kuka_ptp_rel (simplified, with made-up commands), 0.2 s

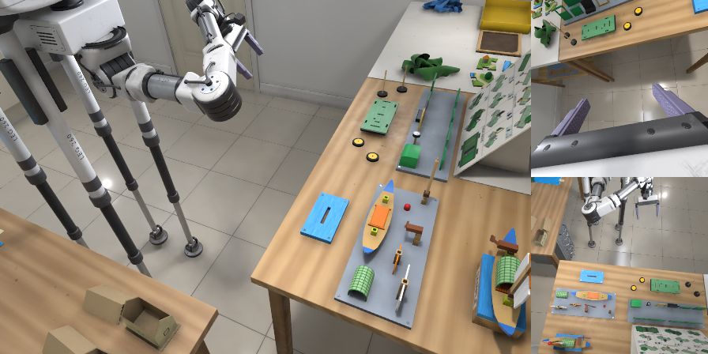R joints 14 91 -67 141 72 -112 -64, 523 281 235, 55 20 -81, 10 -98 -18, 110. Torso joints 622. Base. Camera 1016 -666 744, -34 65 -68, 92 40 -8

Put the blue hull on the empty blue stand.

PTP_REL {A1 -0.20, A2 0.12, A3 0.05, A4 0.02, A5 0.10, A6 -0.14, A7 0.21}
SET_base({forward 55.0, left -1.8, turn_left -0.41})
